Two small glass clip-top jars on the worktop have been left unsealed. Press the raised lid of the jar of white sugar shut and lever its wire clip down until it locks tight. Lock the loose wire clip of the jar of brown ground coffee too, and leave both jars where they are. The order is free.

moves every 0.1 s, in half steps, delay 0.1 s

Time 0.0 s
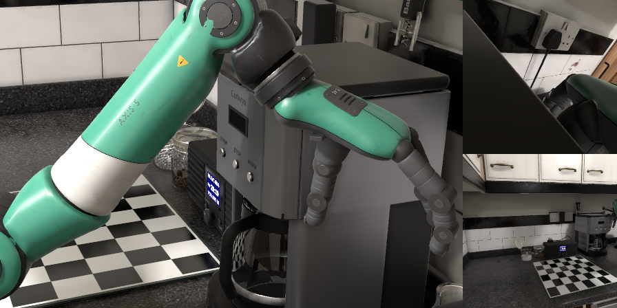C520 R540587433519598509584489446119t521486652i530630654m506630655

hold
R487494492t500506501i500494501m500494500
R466488480498498498500t500511501i500489501m500488500
R439486469497498496500t500508501i500488501m500488500
R415486466495498495500t500506500i500496500m500495500
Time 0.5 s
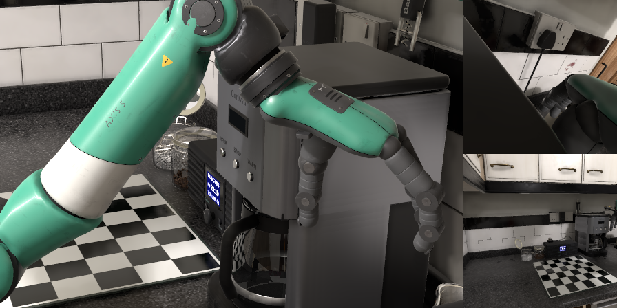C520 R535586430520598508584487447107t522494653i530621655m506622655

R400492474490500497500
R395502489486500496500t500508501i500497500m500498500
R394514509484502496500t500502500i500498500m500497500
R398522528482504496500t500505501i500498500m500498500
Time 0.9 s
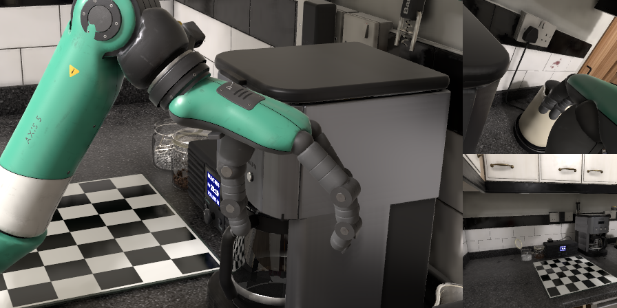C520 R513585425525597500583479449097t521500654i530617655m506618654

R406530547480504498500t500512501i500494501m500496500
R414536560480504500500t500502500i500499500m500499500
R423538569478502499500t500505500i500496500m500497500
R428538578478502497500t500492499i500503499m500501500
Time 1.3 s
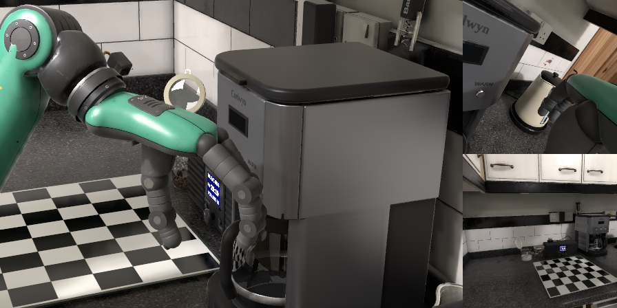C520 R493591435528595485581469450087t521507654i530613655m506615654

R433538585478502497500
R441538590478500497500
R449536593478498499500
R452534597480496500500
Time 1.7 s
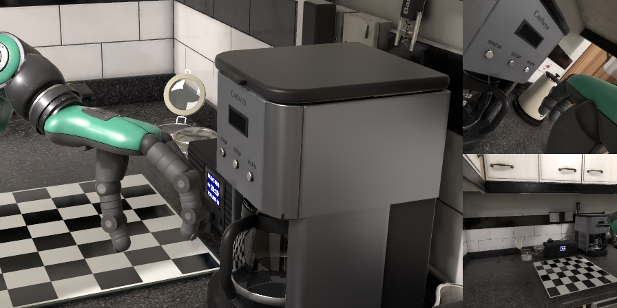C520 R479599452531590469579458456094t521501654i530615655m506616654

R456532599484494498500
R460530602486492498500
R464528602488488499500
R467526605490486499500
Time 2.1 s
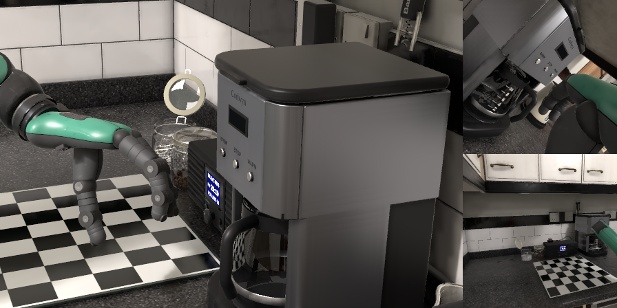C520 R469605474535584459580450466095t521501653i530616655m506616654

R469522605492484499500
R473520606496480498500
R475516606500478496500
R479514606502476496500
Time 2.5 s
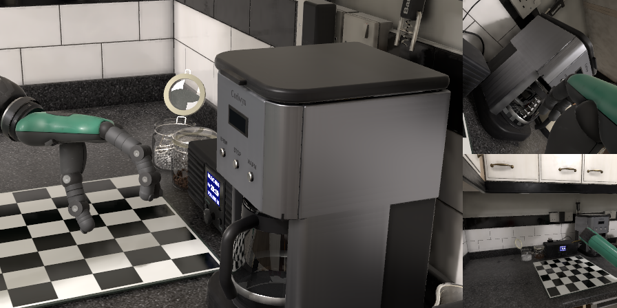C520 R463610496543581459582446479095t521501653i530616655m506616654

R481512607505472495500
R481510607507470495500
R485508607509470493500
R489506607511468491500
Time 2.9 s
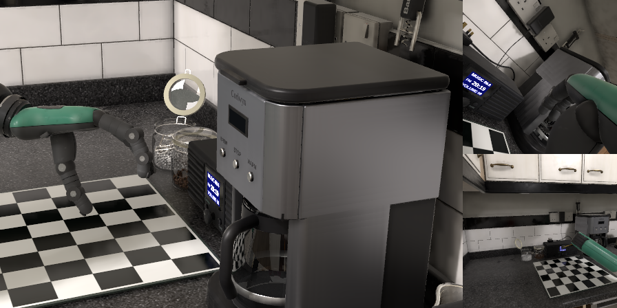C520 R459612519554579471582443494095t521501653i530616655m506616654

R491504606513468492500
R493504606515468492500
R495502606515468490500
R499500607513468490500
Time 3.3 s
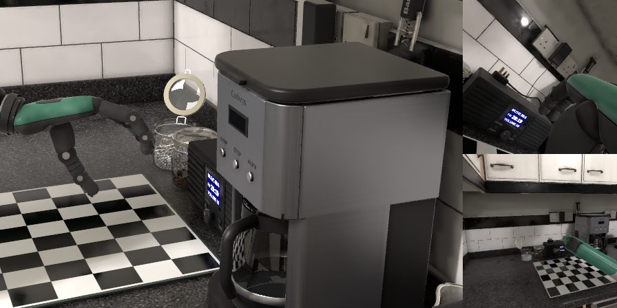C520 R458613543563577491577437507095t521501653i530616655m506616654

R503500607513470490500
R505500607513472490500
R507498606513474490500
R511498606511476491500
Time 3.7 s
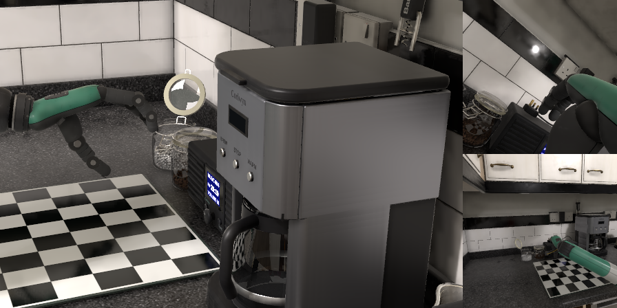C520 R459612567569571511570430516095t521501653i530616655m506616654

R514498604507480491500
R516498601505484493500
R514498586505488495500
R512498568502492496500
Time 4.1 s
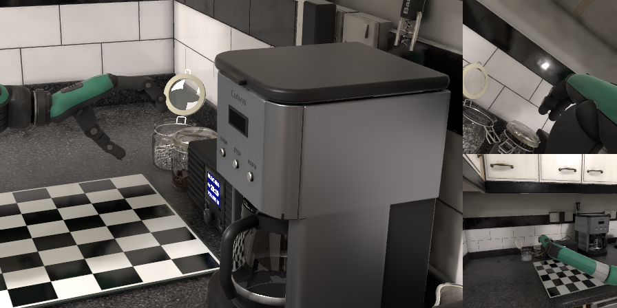C520 R462612589571566523563425521095t521501653i530616655m506616654

R507498543502494498500
R504498519
hold
R500500502
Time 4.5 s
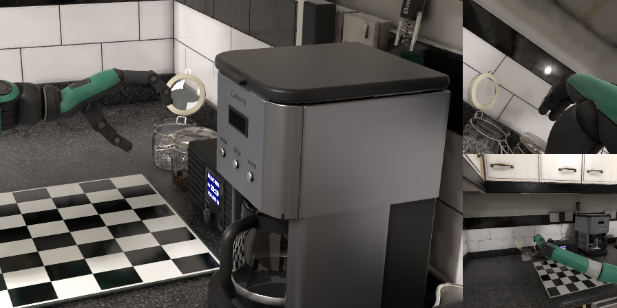C520 R464611596571565526561424522095t521501653i530616655m506616654

hold
R504510500
R512526503
R524536505
R531540508
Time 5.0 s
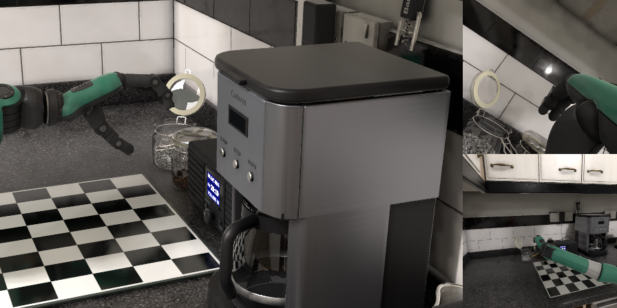C520 R465614597571565526561424522095t521501653i530616655m506616654

R539532511
R545518513
R545506511
R535500510
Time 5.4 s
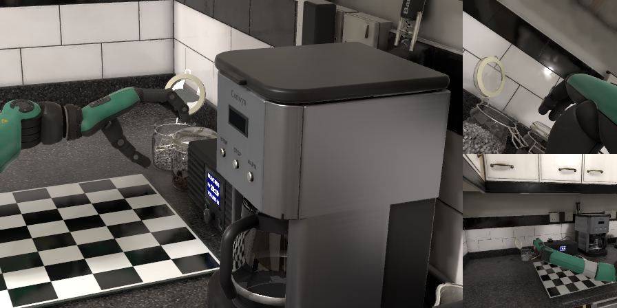C520 R473621599571565526561424522095t521501653i530616655m506616654

R519494506
R504484502
R494478501
R490476501
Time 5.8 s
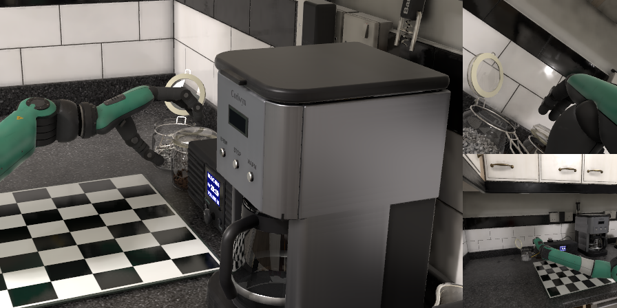C520 R478620601571565526561424522095t521500653i530616655m506616654

R492472501
R496472502
R500474500
R504476498
